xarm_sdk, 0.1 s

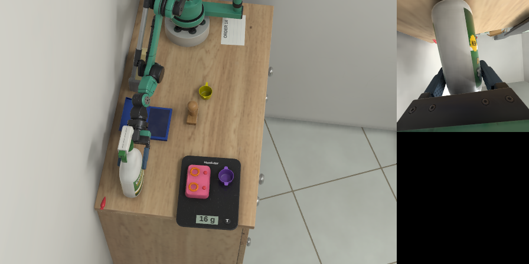R 552 -79 84, 94 0 -34, 0 100 0, 56. Camera 1365 193 1698, -50 -6 -86, -12 99 1
arm.set_servo_cartesian([552.1, -78.9, 83.8, 179.7, 70.0, 179.6])
arm.set_gripper_position(624)

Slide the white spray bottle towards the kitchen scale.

arm.set_servo_cartesian([551.5, -63.4, 83.8, 179.5, 70.0, 179.4])
arm.set_gripper_position(584)
